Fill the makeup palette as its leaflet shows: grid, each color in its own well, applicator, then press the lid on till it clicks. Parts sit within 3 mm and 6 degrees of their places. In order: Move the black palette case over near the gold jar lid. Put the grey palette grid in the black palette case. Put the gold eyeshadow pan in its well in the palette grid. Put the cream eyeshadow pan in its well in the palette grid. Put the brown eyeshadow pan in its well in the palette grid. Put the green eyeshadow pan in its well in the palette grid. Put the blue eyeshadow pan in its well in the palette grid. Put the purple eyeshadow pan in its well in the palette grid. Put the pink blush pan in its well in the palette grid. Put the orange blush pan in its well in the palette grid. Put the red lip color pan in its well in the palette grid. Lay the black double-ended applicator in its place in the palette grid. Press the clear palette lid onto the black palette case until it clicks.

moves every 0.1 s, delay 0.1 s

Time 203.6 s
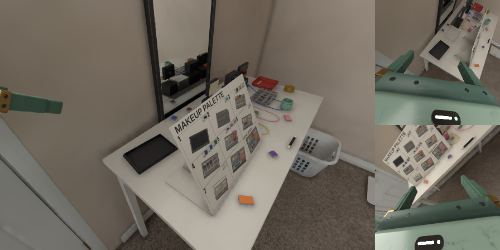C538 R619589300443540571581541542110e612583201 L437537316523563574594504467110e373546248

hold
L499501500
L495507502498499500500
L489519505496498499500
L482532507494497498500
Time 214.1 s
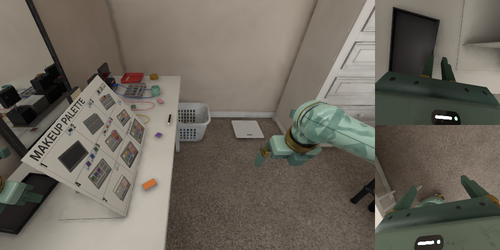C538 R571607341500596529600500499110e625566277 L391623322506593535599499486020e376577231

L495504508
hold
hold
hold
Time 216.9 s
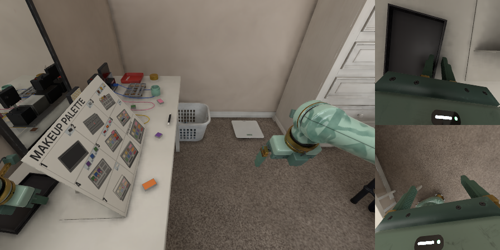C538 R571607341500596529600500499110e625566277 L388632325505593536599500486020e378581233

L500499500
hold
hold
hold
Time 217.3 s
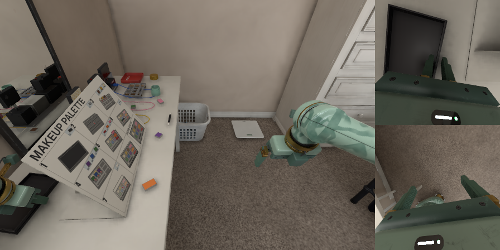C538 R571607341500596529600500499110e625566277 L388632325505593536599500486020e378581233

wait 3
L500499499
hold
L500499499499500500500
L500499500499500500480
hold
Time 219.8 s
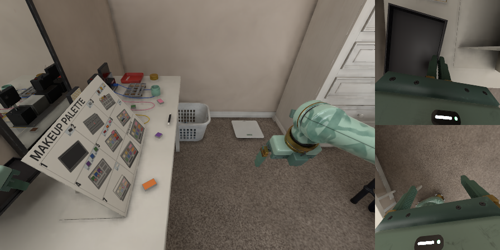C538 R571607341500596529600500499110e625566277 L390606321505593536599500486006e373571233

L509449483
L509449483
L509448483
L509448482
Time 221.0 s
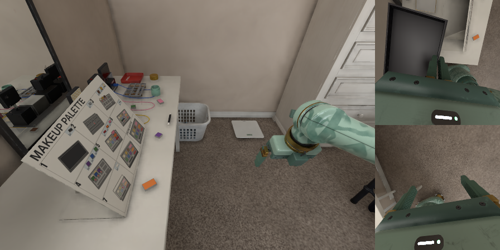C538 R571607341500596529600500499110e625566277 L398557304505593536599500486006e366544231

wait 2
B501499501
B502497502
L500499500 B504495502
B505493503
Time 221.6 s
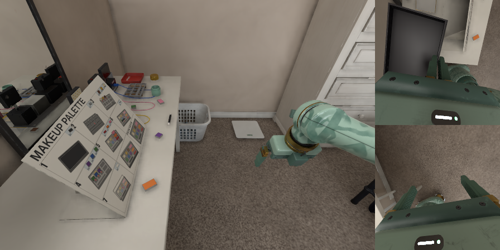C538 R571607341500596529600500499110e625566277 L398557305505593536599500486006e367544231

B506491504
B507490505
B508488506
B509487507
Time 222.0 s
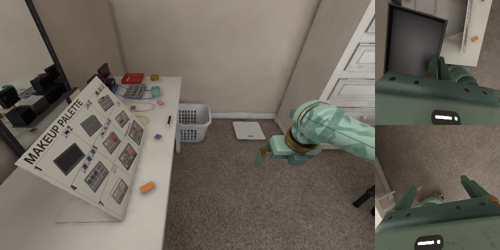C538 R571607341500596529600500499110e625566277 L398557305505593536599500486006e366544231

B511485507
B512483508
B513482509
B514481510
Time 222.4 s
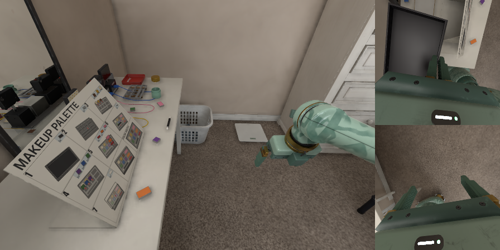C538 R571607341500596529600500499110e625566277 L398557305505593536599500486006e367544231

B515479510
B516477511
B517476512
B518475513
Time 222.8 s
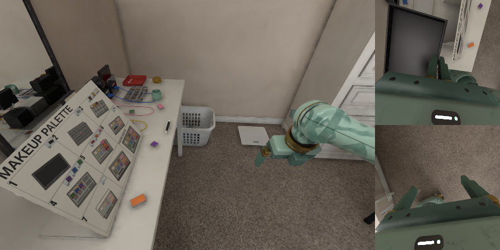C538 R571607341500596529600500499110e625566277 L398557305505593536599500486006e366544231

B519473513
B520472514
B521471515
B522469515
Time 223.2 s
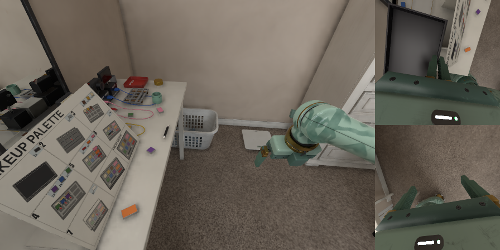C538 R571607341500596529600500499110e625566277 L398557305505593536599500486006e366544231

B523468516
B524467516
B525466517
B525465517
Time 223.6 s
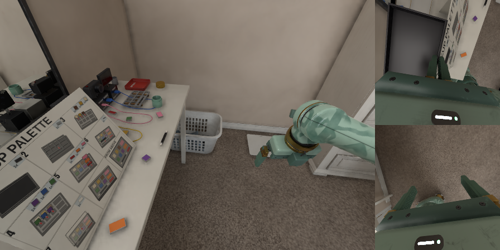C538 R571607341500596529600500499110e625566277 L398557305505593536599500486006e366544231

B526464518
B526463518
B527462519
B528462519
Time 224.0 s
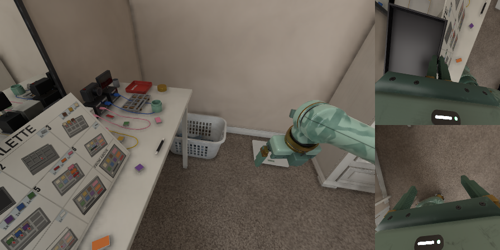C538 R571607341500596529600500499110e625566277 L398557305505593536599500486006e367544231

B528461519
B529460520
B530460520
B530459520
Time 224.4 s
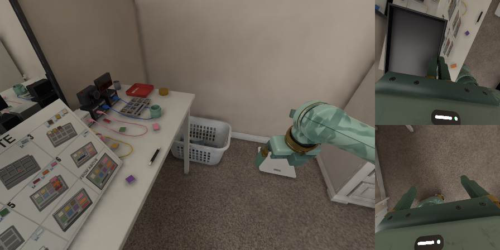C538 R571607341500596529600500499110e625566277 L398557305505593536599500486006e366544231

B530459521
B530458521
B530457521
B531457521
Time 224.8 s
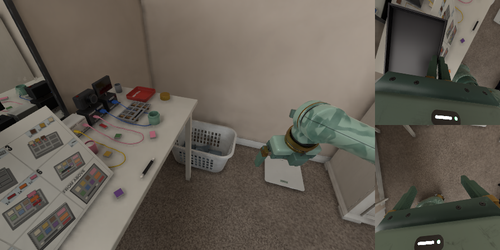C538 R571607341500596529600500499110e625566277 L398557305505593536599500486006e366544231

B532457521
B531457521
B531458522
B531457522
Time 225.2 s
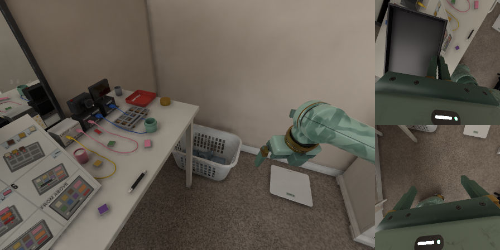C538 R571607341500596529600500499110e625566277 L398557304505593535599500486006e366544231

B532457522
B531457521
B531457521
B531458521
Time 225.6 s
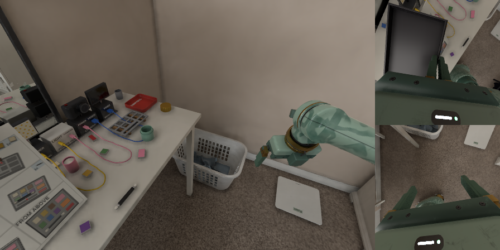C538 R571607341500596529600500499110e625566277 L398557304505593535599500486006e366544231

B531458521
B530458521
B530459520
B530459520
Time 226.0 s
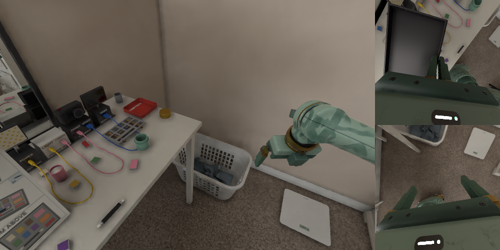C538 R571607341500596529600500499110e625566277 L398557304505593535599500486006e366544231

B529460520
B528460520
B528461519
B528462519
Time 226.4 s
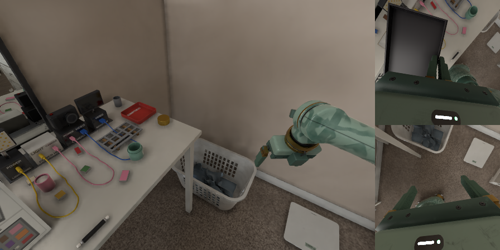C538 R571607341500596529600500499110e625566277 L398557304505593535599500486006e366544231

B527463519
B526464518
B526464517
B525465517
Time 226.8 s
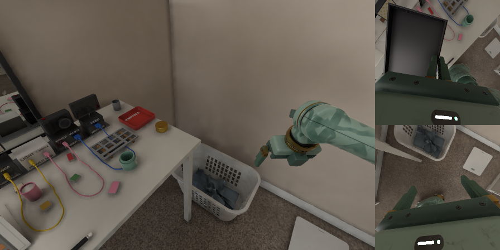C538 R571607341500596529600500499110e625566277 L398557305505593535599500486006e366544231

B524467517
B523468516
B523468516
B522470515
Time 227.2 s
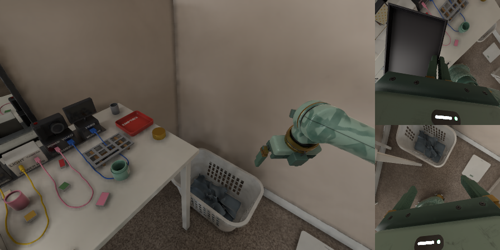C538 R571607341500596529600500499110e625566277 L398557305505593536599500486006e367544231

B521471514
B519472514
B518474513
B518475512
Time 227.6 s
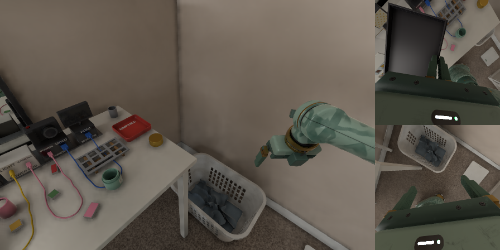C538 R571607341500596529600500499110e625566277 L398557305505593535599500486006e366544231

B517477512
B516478511
B515480510
B514481509
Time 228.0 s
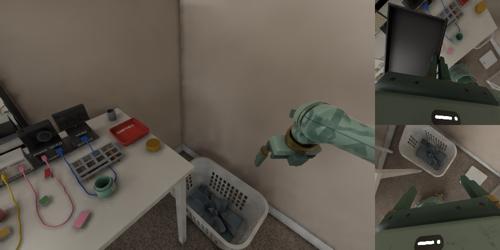C538 R571607341500596529600500499110e625566277 L398557304505593535599500486006e366544231

B512482509
B511484508
B510486507
B509488506
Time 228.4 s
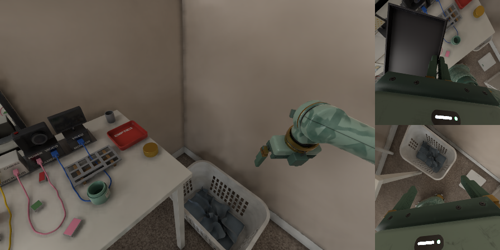C538 R571607341500596529600500499110e624566277 L398557305505593535599500486006e366544231

B508489505
B506490504
B505492504
B504494503
